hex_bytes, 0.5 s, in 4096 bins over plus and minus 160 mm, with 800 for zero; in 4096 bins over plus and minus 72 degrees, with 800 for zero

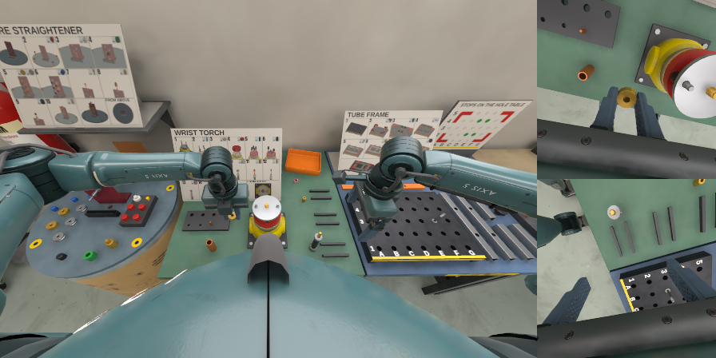R 236 424 238, 0 100 0, 6 0 100, 104. L -107 470 270, 0 100 0, 100 0 4, 24. Base. Head 0 49. Camera 645, 0 75 66, 100 0 0

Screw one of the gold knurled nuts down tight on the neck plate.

8008008008008008000D58ABB306788097FD5A3FFF800800800800800
